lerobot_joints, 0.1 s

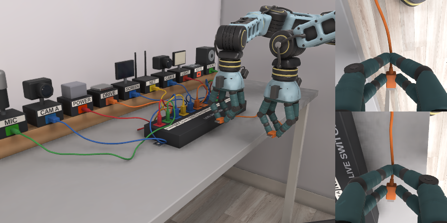R joints 98 1 -106 53 106 -83 -76, 563 -1 66, 0 0 -100, -58 82 0, 0, tips 18 -2 130, 19 7 131, -19 13 130, -19 -13 130. L joints 121 27 -127 102 114 -65 4, 461 109 62, 0 0 -100, -55 83 0, 0, tips 19 2 131, 19 -7 132, -19 -13 131, -19 13 131. Torso joints 577. Base. Camera 887 817 369, -17 -93 -32, -98 18 0
{"right_j1.pos": 98.3, "right_j2.pos": 0.9, "right_j3.pos": -105.6, "right_j4.pos": 52.6, "right_j5.pos": 105.8, "right_j6.pos": -82.9, "right_j7.pos": -75.7, "right_grip.pos": 0, "right_thumb_x.pos": 18.3, "right_thumb_y.pos": -2.2, "right_thumb_z.pos": 130.1, "right_index_x.pos": 18.6, "right_index_y.pos": 6.9, "right_index_z.pos": 131.2, "right_middle_x.pos": -18.6, "right_middle_y.pos": 13.1, "right_middle_z.pos": 130.3, "right_ring_x.pos": -18.6, "right_ring_y.pos": -12.9, "right_ring_z.pos": 130.3, "left_j1.pos": 120.6, "left_j2.pos": 27.1, "left_j3.pos": -126.9, "left_j4.pos": 102.0, "left_j5.pos": 114.1, "left_j6.pos": -65.3, "left_j7.pos": 4.1, "left_grip.pos": 0, "left_thumb_x.pos": 18.6, "left_thumb_y.pos": 2.4, "left_thumb_z.pos": 131.2, "left_index_x.pos": 18.6, "left_index_y.pos": -6.9, "left_index_z.pos": 131.6, "left_middle_x.pos": -18.6, "left_middle_y.pos": -12.8, "left_middle_z.pos": 130.8, "left_ring_x.pos": -18.6, "left_ring_y.pos": 13.1, "left_ring_z.pos": 130.9, "t1.pos": 577.2, "forward.pos": 0.0, "left.pos": 0.0, "turn_left.pos": 0.0}

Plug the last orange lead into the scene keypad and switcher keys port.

{"right_j1.pos": 100.3, "right_j2.pos": 4.6, "right_j3.pos": -105.1, "right_j4.pos": 58.4, "right_j5.pos": 106.1, "right_j6.pos": -83.4, "right_j7.pos": -73.3, "right_grip.pos": 0, "right_thumb_x.pos": 18.4, "right_thumb_y.pos": 29.3, "right_thumb_z.pos": 105.4, "right_index_x.pos": 18.6, "right_index_y.pos": -38.0, "right_index_z.pos": 88.3, "right_middle_x.pos": -18.6, "right_middle_y.pos": -31.3, "right_middle_z.pos": 92.4, "right_ring_x.pos": -18.6, "right_ring_y.pos": 30.9, "right_ring_z.pos": 92.6, "left_j1.pos": 121.8, "left_j2.pos": 27.1, "left_j3.pos": -125.8, "left_j4.pos": 101.8, "left_j5.pos": 115.0, "left_j6.pos": -66.0, "left_j7.pos": 5.0, "left_grip.pos": 0, "left_thumb_x.pos": 18.9, "left_thumb_y.pos": -31.7, "left_thumb_z.pos": 103.8, "left_index_x.pos": 18.6, "left_index_y.pos": 38.3, "left_index_z.pos": 88.4, "left_middle_x.pos": -18.6, "left_middle_y.pos": 32.7, "left_middle_z.pos": 92.2, "left_ring_x.pos": -18.6, "left_ring_y.pos": -32.6, "left_ring_z.pos": 92.2, "t1.pos": 577.4, "forward.pos": -0.1, "left.pos": 0.0, "turn_left.pos": 0.0}
